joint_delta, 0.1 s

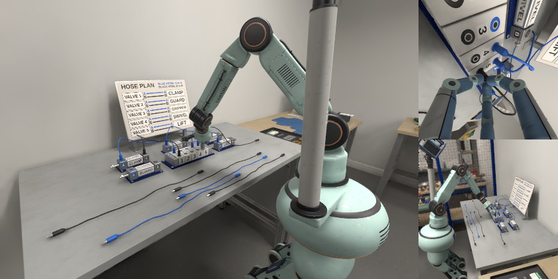R joints -27 30 116 -81 46 142, 498 78 932, 50 -49 -71, 50 -51 70, 5, tips 0 -18 146, 8 1 144, -5 0 142. Torso joints 279. Base. Camera -249 714 1321, 69 -63 -36, -66 -75 3

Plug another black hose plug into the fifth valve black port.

R489485506517507489524t500499500i513513504m484512505 B500500500
